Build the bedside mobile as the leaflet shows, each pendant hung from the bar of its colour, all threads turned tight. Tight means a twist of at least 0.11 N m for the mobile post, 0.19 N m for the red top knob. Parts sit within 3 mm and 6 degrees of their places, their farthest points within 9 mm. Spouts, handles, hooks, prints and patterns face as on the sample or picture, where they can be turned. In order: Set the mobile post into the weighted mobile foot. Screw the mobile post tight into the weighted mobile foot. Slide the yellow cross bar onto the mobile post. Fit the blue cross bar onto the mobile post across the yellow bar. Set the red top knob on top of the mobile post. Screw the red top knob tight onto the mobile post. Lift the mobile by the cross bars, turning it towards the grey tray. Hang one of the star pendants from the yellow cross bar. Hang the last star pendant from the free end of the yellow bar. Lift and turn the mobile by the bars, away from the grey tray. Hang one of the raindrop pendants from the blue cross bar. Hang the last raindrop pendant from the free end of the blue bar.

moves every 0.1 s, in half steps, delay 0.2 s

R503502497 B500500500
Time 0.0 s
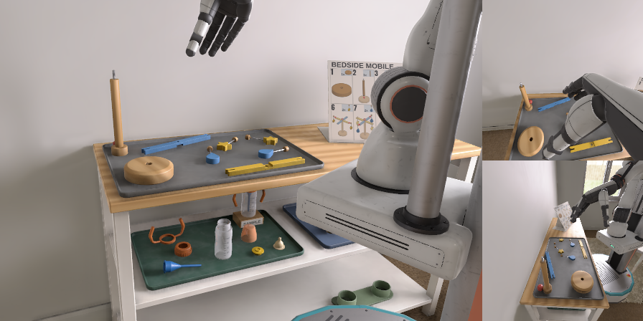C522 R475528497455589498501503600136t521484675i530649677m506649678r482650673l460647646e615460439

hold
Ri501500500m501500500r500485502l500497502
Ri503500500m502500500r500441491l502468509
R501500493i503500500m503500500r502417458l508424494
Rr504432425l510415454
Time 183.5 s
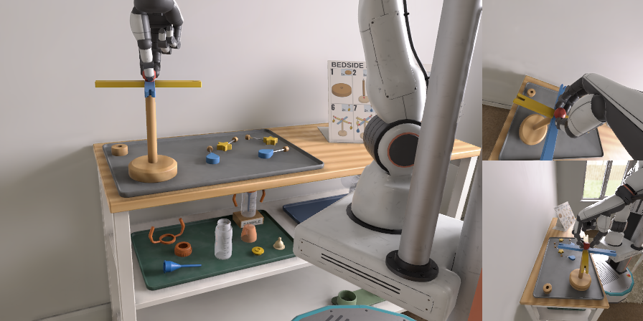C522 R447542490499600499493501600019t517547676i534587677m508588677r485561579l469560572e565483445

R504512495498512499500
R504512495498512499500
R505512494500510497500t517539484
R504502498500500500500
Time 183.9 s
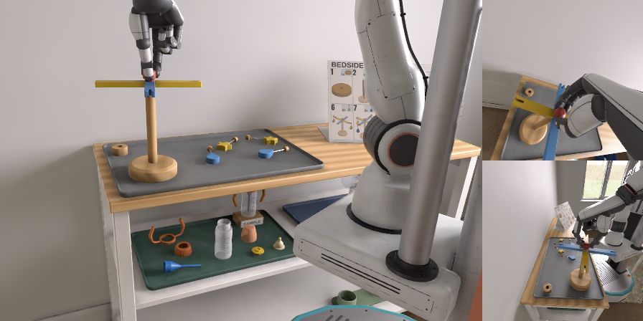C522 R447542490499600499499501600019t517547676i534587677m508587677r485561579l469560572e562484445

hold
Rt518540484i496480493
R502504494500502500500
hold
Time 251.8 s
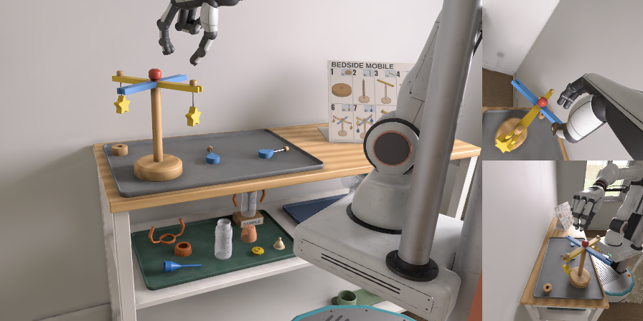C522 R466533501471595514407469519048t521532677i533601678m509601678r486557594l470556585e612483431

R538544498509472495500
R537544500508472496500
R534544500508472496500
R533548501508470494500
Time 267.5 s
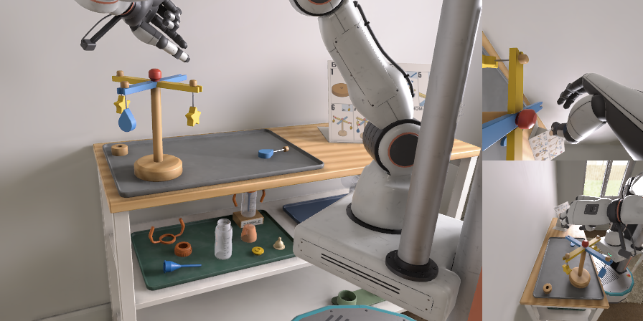C522 R465533511569562537473475593047t521532676i534601678m509601678r486557593l469555585e542494446

R554542514504530517500
R555540515504530517500
R555540515506532515500
R555542515506532515500
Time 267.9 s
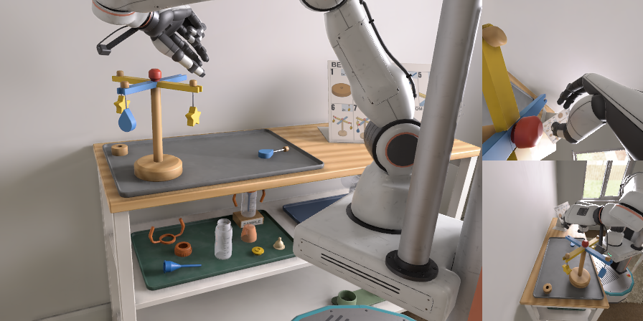C522 R476542516567570524498469595047t521532676i534601678m509601678r486557593l469555585e545492449

R555542515504530517500
R555542515503530515500
R555540515503532515500
R557542516504532517500
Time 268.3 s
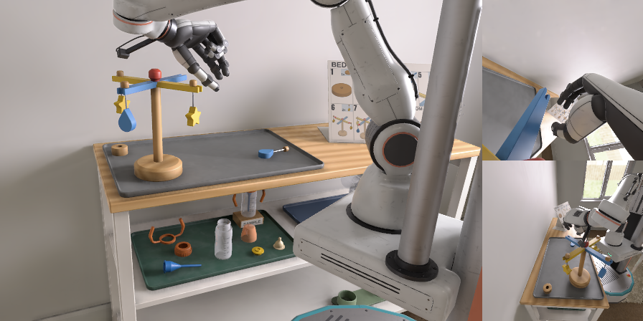C522 R490552520561579510528467590047t521532676i534601678m509601678r486557593l469555585e550490453

R557540516507530516500
R555540515507530516500
R549536513506530515500
R548536511505532512500
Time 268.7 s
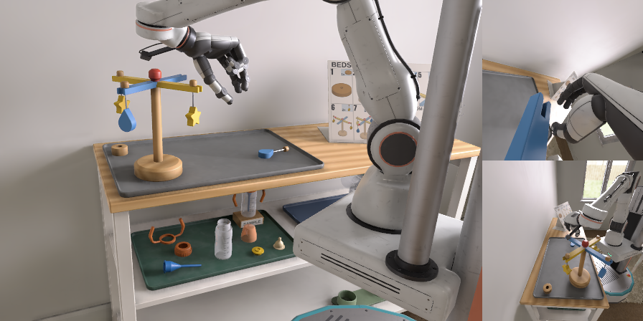C522 R500561523553585500550469581047t521532676i534601678m509601678r486557593l469555585e554488455

R542532509507532511500
R535530508507532511500
R530528507509532511500
R526526503509532508500
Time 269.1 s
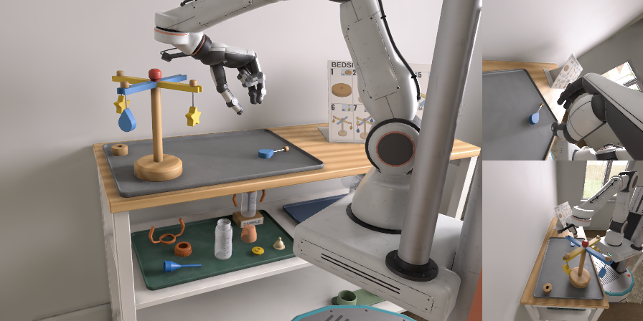C522 R509568525543590492571472565047t521532676i534601678m509601678r486557593l469555585e557487458

R520524501508534506500
R517524501508534506500
R516524500509534505500
R516522500509534505500
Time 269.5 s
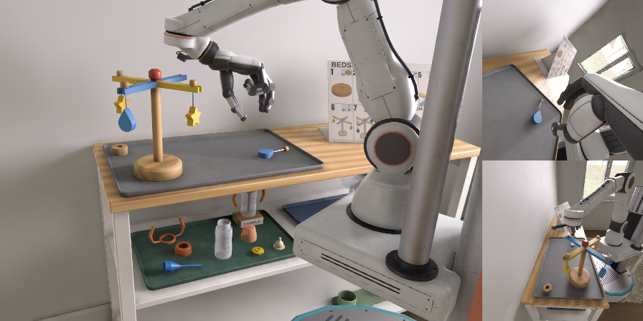C522 R513574527534593488587474542047t521532676i534601678m509601678r486557593l469555585e557488462

R516522500509534505500
R517524499508534506500
R514522499508532506500
R514522499509532505500
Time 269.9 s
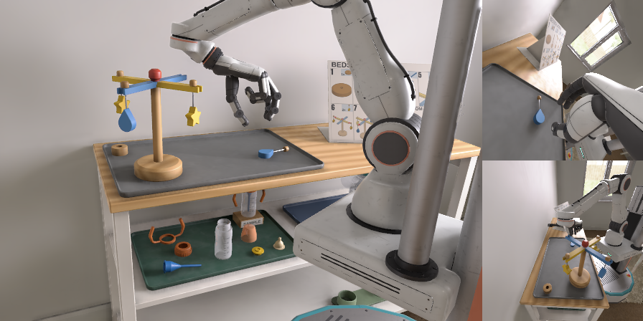C522 R515579528527595487596475516047t521532676i534601678m509601678r486557593l469555585e555490466

R515522497507534504500
R515522497508534506500
R514522499508532506500
R515522497508532506500
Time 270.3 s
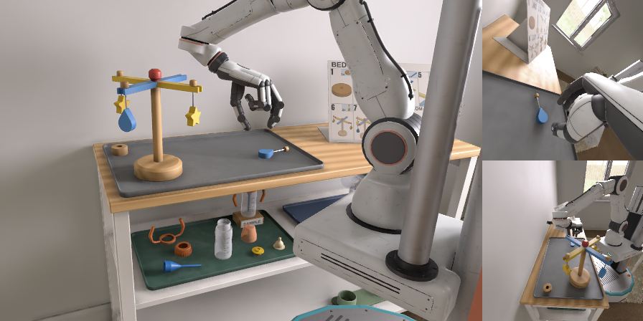C522 R517584528518597487597480486047t521532676i534601678m509601678r486557593l469555585e555491471

R515522497508534506500
R515520497509534505500
R514520499509534505500
R514522499508532506500
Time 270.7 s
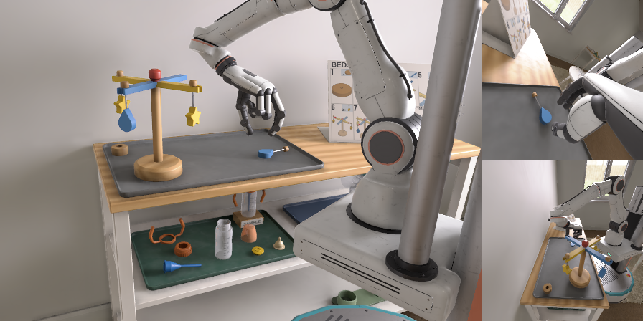C522 R519588529512599489592485463047t521532676i534601678m509601678r486557593l469555585e557491473

R515522497509532508500
R514520496509534508500
R513518497508534506500
R513520497508530506500
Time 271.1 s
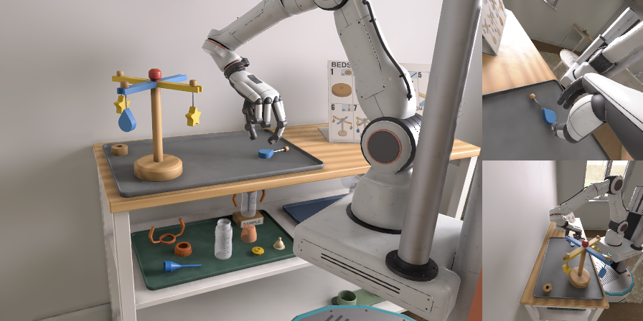C522 R521593530505600494580492440047t521532676i534601678m509601678r486557593l469555585e560491475

R510518498508526506500
R508512496505520504500
R505506497503514503500
R505504497503508503500
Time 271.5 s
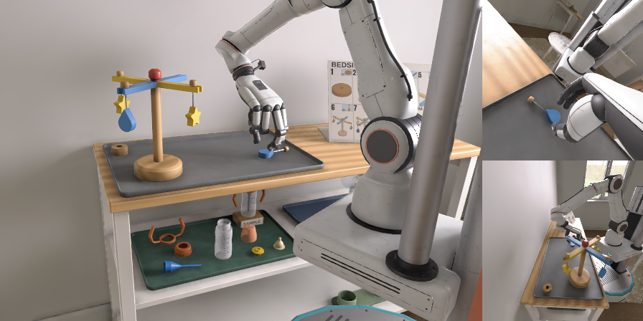C522 R523597530500600499563499422047t521532676i534601678m509601678r486557593l469555585e564490476

hold
hold
R501500496500500500500
hold
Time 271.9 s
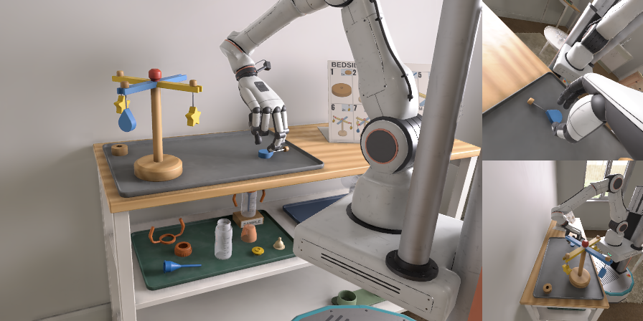C522 R523598530499600500560500420047t521532676i534601678m509601678r486557593l469555585e565489475

hold
R501504496
R501508496
R503514497
R501520498
R501522498
R500520497500502500500t500502500i500498500m500497499
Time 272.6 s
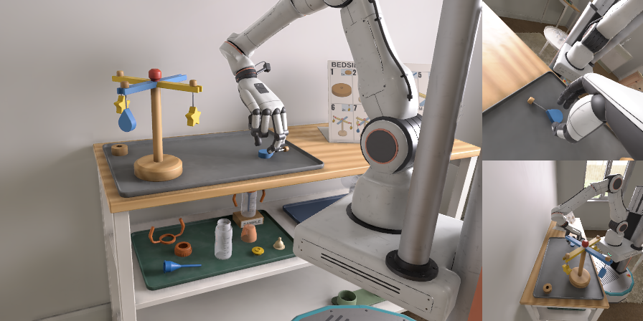C522 R523600530500600500560500420047t521532676i534601678m509601678r486557593l469555585e564490476

R501516496t500504500i500496500m500495499
R503510497i500496500m500495500
R503504497t500503500i500496500m500496500
Rt500503500i500496500m500496500
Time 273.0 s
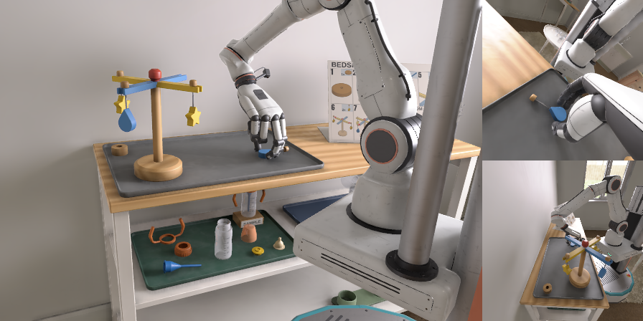C522 R523604531500600499559500419043t522534676i534599678m509598677r486557593l469555585e563491478

R501500496i500496500m500496500
Rt500503500i500496500m500496500
Rt500499500i500496500m500501500
Ri500496500
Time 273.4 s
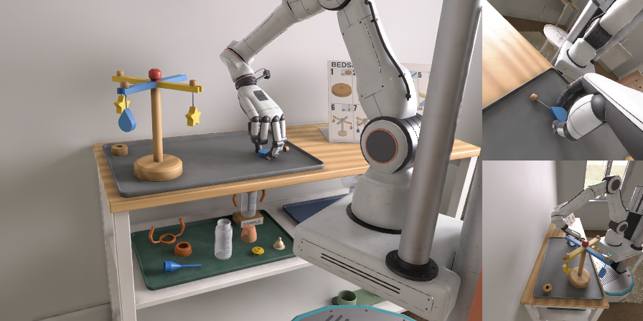C522 R523605531500600500559500419035t522537676i534593678m509593678r486557593l469555585e563491478

Ri500495500
Rt500503500i500500499m500498500
Rt500508499i499499499m500496499r500500497l501501497
Rr500500496l501501496
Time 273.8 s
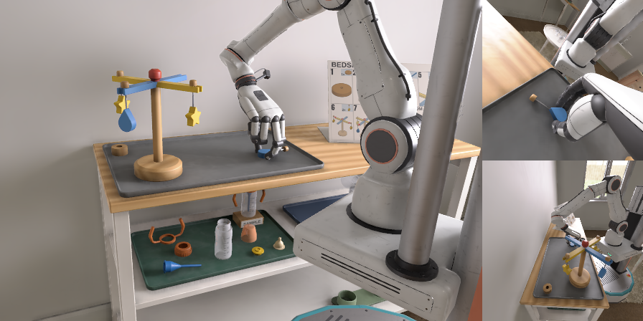C522 R523605531500600499559500419035t522536676i534589678m509594678r486557593l469555585e563491478

Ri500497500m500497499r500500496
Rt501508498i500496499m500496499r500500496l501501496
Rt501509498r500500496
Rr500501496l501501497
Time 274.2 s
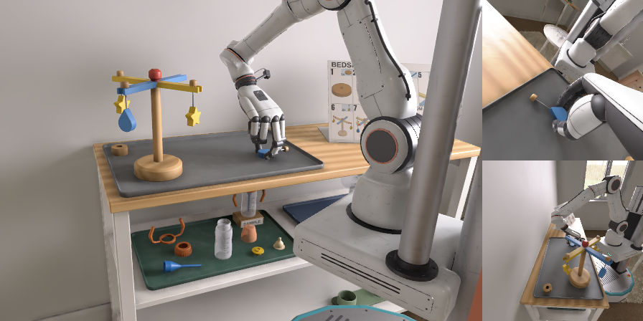C522 R523605531499600500559500419032t522538676i533590678m509592678r486557590l470556581e563491478

Ri499496499m499495498r499501496l500501497
Rr499501496l500501497
R503496497r499501496l500501497
R503488497r500501497l500501497
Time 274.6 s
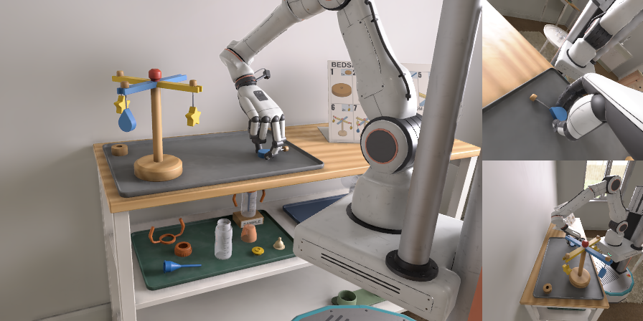C522 R523605531499600500559500419031t522539676i534590678m509592677r486558584l470558576e563491478

R500478497502498501500
R497472495503496503500r500502498
R492472494506490508500
R488472495509484511500
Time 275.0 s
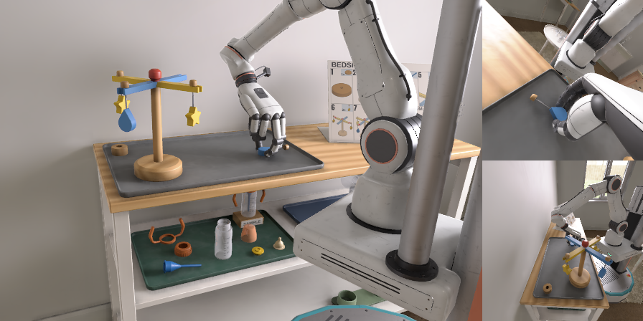C522 R523602531499600500560501420031t522539676i533590678m508592677r486559581l469559573e564490477

R482476493511480515500
R480482493514478517500t500510498i499495499r499501499
R478482492517476520500t500511498m500495499
R477482494516474521500t501512497i499494498m500494498
